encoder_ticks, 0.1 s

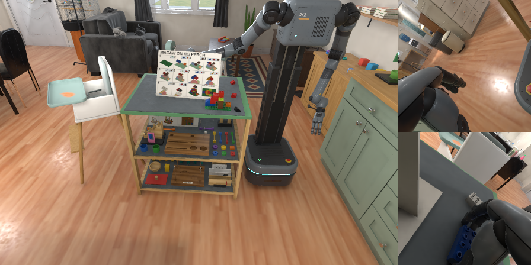R joints -29 24 69 61 19 -44 28, -125 -800 826, -1 0 -100, -24 -97 0, 71, tips 17 3 123, 28 91 125, 6 91 125, -13 40 67. L joints -28 23 -45 55 42 30 -40, 112 260 541, 20 14 -97, -85 52 -9, 96, tips 17 13 122, 29 -106 123, 6 -107 125, -18 -107 121. Torso joints 776. Base. Camera 1532 -633 1520, -81 1 -59, -1 100 2
1719,2324,2834,2739,2262,1548,2363,71,17,3,123,28,91,125,6,91,125,-13,40,67,1730,2312,1531,2673,2524,2385,1591,96,17,13,122,29,-106,123,6,-107,125,-18,-107,121,776,0,0,2048

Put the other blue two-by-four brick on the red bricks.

1719,2324,2834,2739,2262,1548,2363,62,17,8,123,28,86,125,6,86,125,-13,40,67,1730,2312,1530,2673,2524,2385,1591,96,17,13,122,29,-106,123,6,-107,125,-18,-107,121,776,0,0,2048
